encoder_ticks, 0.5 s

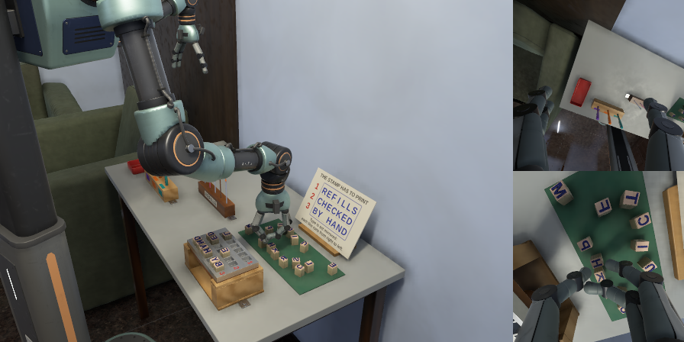R joints -9 18 82 19 -73 38, 351 -363 56, 1 0 -100, 76 -64 1, 5, tips 0 -19 146, 12 18 146, -12 -12 128. L joints 53 0 55 0 -108 90, 656 237 375, 0 0 -100, 0 -100 0, 126, tips 0 75 145, 12 -74 147, -12 -74 147. Torso joints 922. Base. Camera -433 -934 733, 70 56 -44, 62 -78 -1
1948,2258,2984,2263,1213,2476,5,0,-19,146,12,18,146,-12,-12,128,2651,2048,2672,2047,820,3072,126,0,75,145,12,-74,147,-12,-74,147,922,0,0,2048

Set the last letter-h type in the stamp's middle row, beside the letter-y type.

1959,2249,2943,2257,1239,2524,4,0,-19,146,12,17,146,-12,-12,128,2652,2048,2671,2047,821,3072,126,0,75,145,12,-74,147,-12,-74,147,922,0,0,2048
